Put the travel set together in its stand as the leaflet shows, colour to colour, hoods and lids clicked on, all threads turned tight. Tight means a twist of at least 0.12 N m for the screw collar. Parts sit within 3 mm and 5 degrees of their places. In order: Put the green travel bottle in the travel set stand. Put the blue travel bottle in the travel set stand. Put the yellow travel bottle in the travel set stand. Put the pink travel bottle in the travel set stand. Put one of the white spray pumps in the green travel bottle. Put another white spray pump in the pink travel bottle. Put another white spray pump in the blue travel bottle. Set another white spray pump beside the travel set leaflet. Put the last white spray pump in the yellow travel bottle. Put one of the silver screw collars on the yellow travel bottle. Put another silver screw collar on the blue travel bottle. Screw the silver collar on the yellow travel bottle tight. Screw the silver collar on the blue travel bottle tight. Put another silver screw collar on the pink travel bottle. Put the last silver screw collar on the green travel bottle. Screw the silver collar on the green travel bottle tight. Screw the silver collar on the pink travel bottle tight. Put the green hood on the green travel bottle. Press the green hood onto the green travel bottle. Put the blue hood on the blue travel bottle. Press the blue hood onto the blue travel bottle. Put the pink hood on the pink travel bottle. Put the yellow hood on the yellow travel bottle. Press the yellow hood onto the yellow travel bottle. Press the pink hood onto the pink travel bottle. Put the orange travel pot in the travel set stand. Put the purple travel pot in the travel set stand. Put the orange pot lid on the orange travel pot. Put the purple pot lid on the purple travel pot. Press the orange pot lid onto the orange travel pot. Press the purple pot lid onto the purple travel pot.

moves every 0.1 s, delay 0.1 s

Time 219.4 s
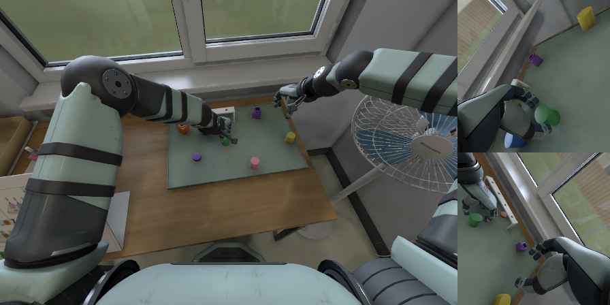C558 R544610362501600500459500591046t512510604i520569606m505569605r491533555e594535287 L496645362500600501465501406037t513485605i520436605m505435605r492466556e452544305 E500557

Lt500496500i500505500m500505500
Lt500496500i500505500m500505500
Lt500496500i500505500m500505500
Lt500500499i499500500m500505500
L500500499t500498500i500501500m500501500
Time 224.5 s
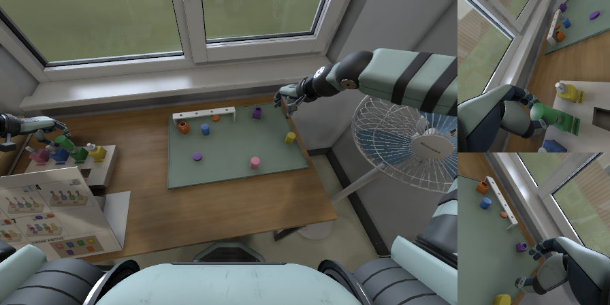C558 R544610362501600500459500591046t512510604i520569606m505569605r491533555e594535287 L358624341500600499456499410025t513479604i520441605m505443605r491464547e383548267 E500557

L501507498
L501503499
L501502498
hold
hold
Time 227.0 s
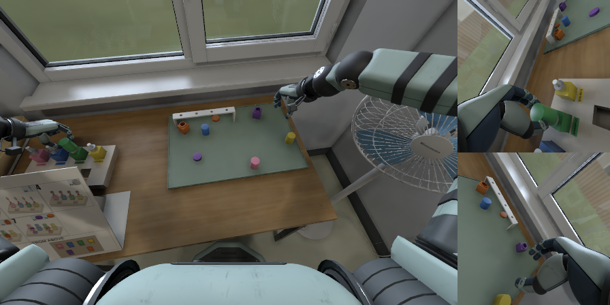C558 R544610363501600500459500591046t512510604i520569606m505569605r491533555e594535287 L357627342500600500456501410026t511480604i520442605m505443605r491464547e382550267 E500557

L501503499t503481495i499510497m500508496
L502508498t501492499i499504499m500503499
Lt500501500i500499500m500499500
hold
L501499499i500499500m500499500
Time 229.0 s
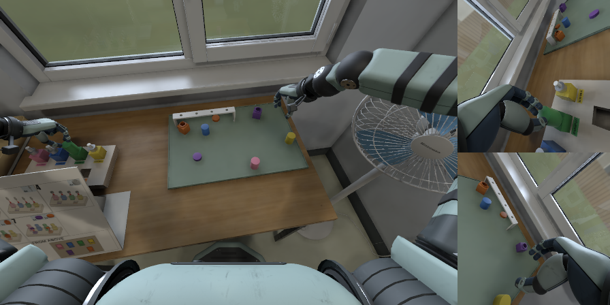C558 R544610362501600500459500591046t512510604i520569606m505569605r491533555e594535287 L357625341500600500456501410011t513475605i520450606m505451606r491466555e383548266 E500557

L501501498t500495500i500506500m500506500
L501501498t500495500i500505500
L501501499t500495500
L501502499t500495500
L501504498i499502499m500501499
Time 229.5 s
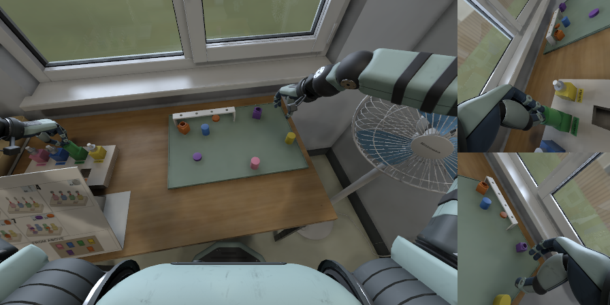C558 R544610363501600500459500591046t512510604i520569606m505569605r491533555e594535287 L357626342500600501456501410000t513467605i520457606m505458606r491466555e383549267 E500557

L501507498t501492497i498505498m500504498r500500499
L501510498t501486494i498508497m500507496r500500498
L501512499t502479490i497510495m499510494r500500497
L501513499t502480491
L501514499i497509496r500500498
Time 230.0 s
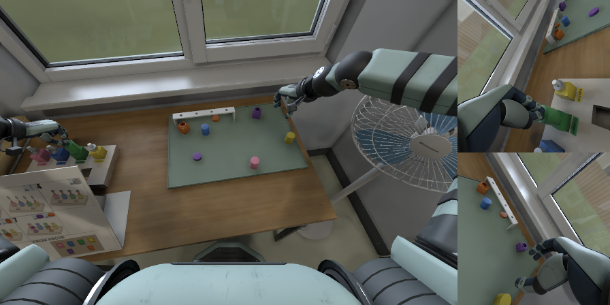C557 R544610363501600500459500591046t512510604i520569606m505569605r491533555e593536289 L357626343500600501456501410000t513464604i519459605m506461604r491466553e382550269 E500557

L501515499m499507496r500500498
Lr500500498
Lr500500498
Lr500499498
Lr500499498
Lm501504497r500499498
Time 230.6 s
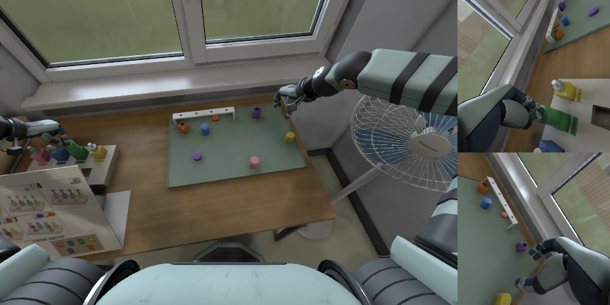C557 R544610364500600500459500591046t512510604i520569606m505569605r491533555e593536289 L356626343499600501456501410000t512464603i519460605m503463603r491465549e382550269 E500557

L500513499r500499498
L500502499
L503490500t503482492r500499499
L515481504500503500500t502494497i500500499m502497500r500500501
L531478506500507500500t501514502i502485502m502483503r500501504
L547487509500511500500t500528502i501476500m502471503e509485506
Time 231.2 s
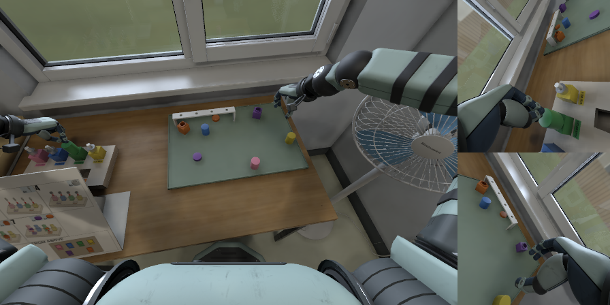C558 R544611363501600500459501591046t512510604i520569606m505569605r491533555e595535287 L360623342500600500455500411000t512461603i519458605m503462603r491464547e384546266 E500557

L556498512500513500500t500528502i500478500m501478502r500501505e511489512
L559504515500514500500i499484499m501484500r500500505e514492517
L559506516500514500500r500501504
L560505516501514500500
L560504515501514500500r500500501
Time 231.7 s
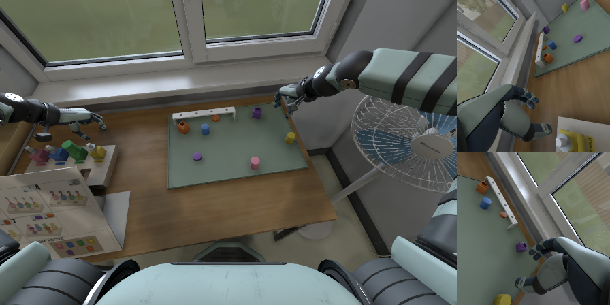C558 R544610363501600500459500591046t512510604i520569606m505569605r491533555e594535287 L387622350500600500436500423044t513489605i520432606m505433606r491466555e390539273 E500557

L560504515500513500500
L560505516500513500500
L560505516500514500500
L559505515500514500500
L559505515500514500500
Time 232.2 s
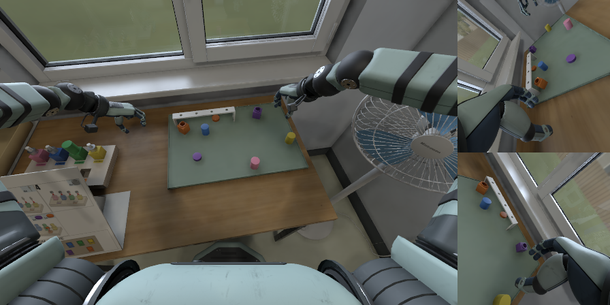C558 R544610362501600500459500591046t512510604i520569606m505569605r491533555e594535287 L418625359500600500419500442046t513490605i520431605m505432606r491466556e401539286 E500557

L559505515501514500500
L559505515501514500500
L559505516500514499500
L559505516500513499500
L558506515500513500500
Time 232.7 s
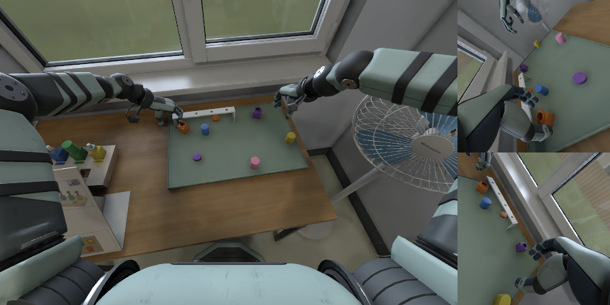C558 R544610362501600500459500591046t512510604i520569606m505569605r491533555e594535287 L452628368500600500406500466046t513490605i520431605m505432606r491466556e421546301 E500557

L554506514501513500500
L547509512501511500500
L529515507500507500500
L511519502
L500514499
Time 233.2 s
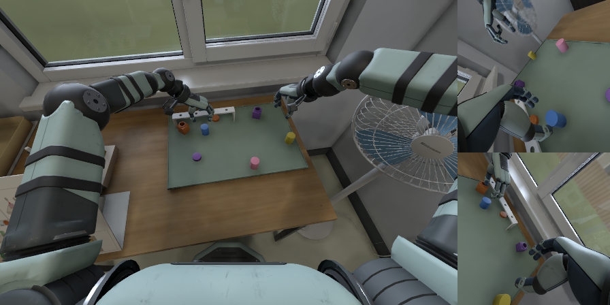C558 R544610362501600500459500591046t512510604i520569606m505569605r491533555e594535287 L473633374500600500401500484046t513490605i520431605m505432606r491466556e434557308 E500557

hold
hold
hold
hold
hold
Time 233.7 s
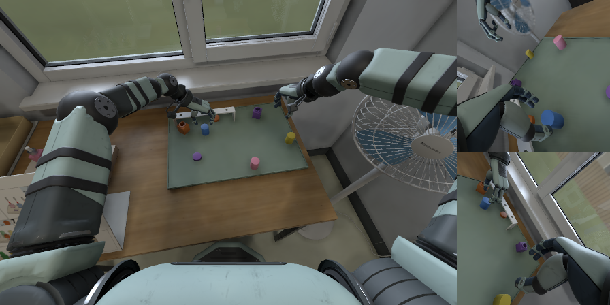C558 R544610362501600500459500591046t512510604i520569606m505569605r491533555e594535287 L474637375500600500401500484046t513490605i520431605m505432606r491466556e435560308 E500557

hold
hold
hold
L499499498
L498499498
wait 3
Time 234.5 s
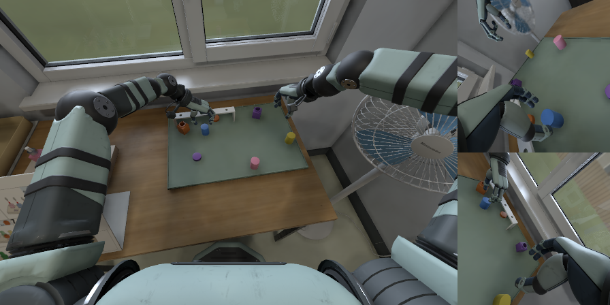C558 R544610362501600500459500591046t512510604i520569606m505569605r491533555e594535287 L473636374500600500401500484046t513490605i520431605m505432606r491466556e435560308 E500557

L500509501
L499519503501499499500t500498500i500502500m500502500
L500524502t500495500i500505500m500505500
L500520500t500495500m500506500
L500512498500500500500t500495500i500505500m500506500
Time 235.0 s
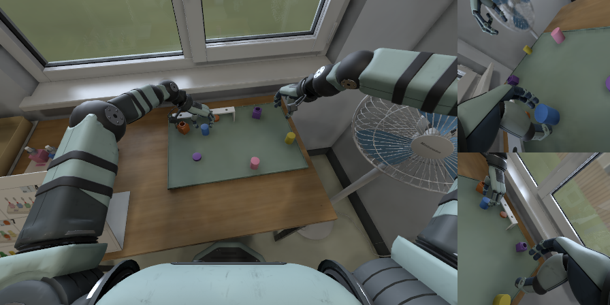C558 R544610362501600500459500591046t512510604i520569606m505569605r491533555e594535287 L473645376501600500401501483039t513487605i520435606m505436606r491466556e436569309 E500557

Lt500496500i500505500m500506500
Lt500496500i500506500m500506500
Lt500496500i500506500m500506500
Lt500498500i500506500m500506500
Lt500496499i500502499m500502499
